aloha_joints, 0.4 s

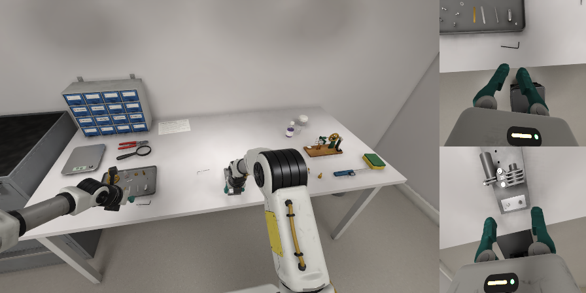R joints 0 43 3 97 -7 24 10, 549 -168 798, 27 -1 -96, -5 -100 0, 59. L joints 76 49 73 118 -66 30 17, 502 251 891, 48 -14 -86, -28 -96 0, 13. Torso joints 580. Camera 27 -13 1493, 76 -13 -64, -17 -99 0
[1.325, 0.847, 1.269, 2.058, -1.152, 0.524, 0.295, 0.18, 0.007, 0.750, 0.044, 1.701, -0.122, 0.419, 0.175, 0.82, 0.580]

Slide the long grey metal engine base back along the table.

[1.324, 0.847, 1.268, 2.058, -1.152, 0.524, 0.296, 0.18, -0.045, 0.693, -0.024, 1.881, -0.147, 0.133, 0.218, 1.00, 0.580]
